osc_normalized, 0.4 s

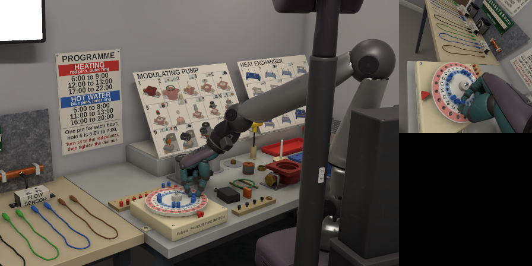R 284 286 70, 1 0 -100, 43 90 0, 0, tips 15 36 124, 17 56 126, 7 45 63, -10 42 56, -22 41 51. Base. Camera -823 703 585, 89 -35 -28, -36 -93 1

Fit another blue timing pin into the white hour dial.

[0.000, -0.001, -0.010, 0.000, 0.000, 0.000, 1.00, 0.000, 0.000, 0.000, 0.000, 0.000, 0.000, 0.000, 0.000, 0.000, 0.000, 0.000, 0.000, 0.000, 0.000, 0.000, 0.000, 0.000, 0.000]
